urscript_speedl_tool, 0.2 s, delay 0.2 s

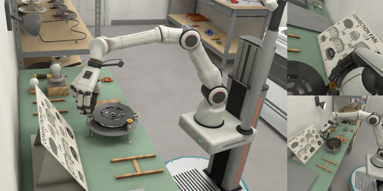R -183 777 1241, 0 100 0, -37 0 -93, 17, tips 22 47 176, 34 86 178, 8 84 178, -15 61 79, -31 59 72. Base. Camera 919, 4 48 88, 100 -8 0

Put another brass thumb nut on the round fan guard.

speedl(in_tool([-0.002, -0.001, 0.014, 0.00, 0.00, 0.00]), a=5)
rq_move(252)
set_thumb([0.000, 0.000, 0.000])
set_index([0.000, 0.000, 0.000])
set_middle([0.000, 0.000, 0.000])
set_ring([0.000, 0.000, 0.000])
set_little([0.000, 0.000, 0.000])
set_base([0.000, 0.000, 0.00])
